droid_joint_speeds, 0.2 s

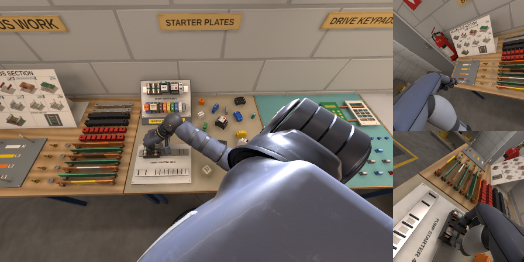R joints 3 12 -12 102 33 -70 -34, 465 -136 56, 0 0 -100, 69 72 0, 4, tips 15 35 125, 16 63 126, 7 45 62, -10 43 56, -22 41 51. L joints 43 60 -11 118 62 -101 30, 495 358 431, 0 0 -100, -100 0 0, 96, tips 15 12 123, 21 -106 124, 4 -106 125, -13 -107 122, -28 -104 102. Torso joints 910. Base. Head -44 57. Camera 100 -48 728, 39 -37 -84, -69 -72 0

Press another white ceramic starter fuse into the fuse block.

[0.07, 0.03, 0.02, 0.05, 0.03, -0.11, 0.04, 1.00, -0.001, 0.023, 0.000, 0.000, -0.009, 0.001, -0.005, -0.005, 0.060, 0.001, -0.017, 0.051, 0.003, -0.010, 0.040, 0.01, -0.01, -0.01, 0.00, -0.01, -0.01, 0.00, 0.00, 0.000, 0.000, 0.000, 0.000, 0.000, 0.000, 0.000, 0.000, 0.000, 0.000, 0.000, 0.000, 0.000, 0.000, 0.000, 0.000, 0.000, 0.000, 0.00, 0.00, 0.00]
